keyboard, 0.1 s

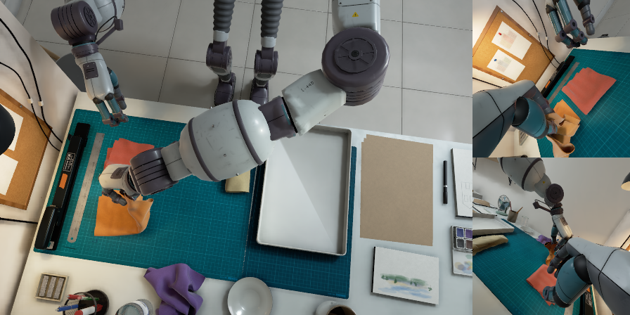R -318 909 412, 20 94 -28, 12 -31 -94, 30, tips 21 33 153, 30 83 154, 6 83 154. L -283 928 172, -7 95 -31, 95 -3 -32, 0, tips 20 -47 154, 30 -65 156, 6 -64 154. Base. Camera 1038, 1 96 29, 100 -1 0

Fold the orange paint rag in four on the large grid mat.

L> a6 f1 w1 k1 l1
